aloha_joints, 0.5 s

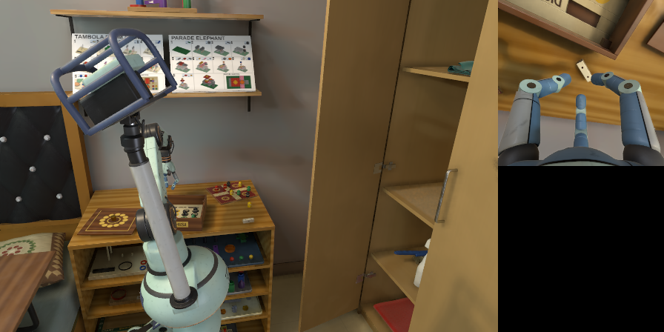R joints 93 47 71 12 63 -81, -48 -621 86, 0 0 -100, 95 -30 -1, 36, tips 0 -26 146, 23 13 146, -23 13 146. Torso joints 169. Base. Camera -150 1083 858, -18 -91 -36, -98 19 1
[1.615, 0.821, 1.240, 0.210, 1.102, -1.406, 0.26, 0.000, -0.026, 0.146, 0.023, 0.013, 0.146, -0.023, 0.013, 0.146, 0.169, 0.000, 0.000, 0.000]

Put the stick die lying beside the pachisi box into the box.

[1.600, 0.880, 1.248, 0.222, 1.026, -1.419, 0.26, 0.000, -0.026, 0.146, 0.023, 0.013, 0.146, -0.023, 0.012, 0.146, 0.169, 0.000, 0.000, 0.000]
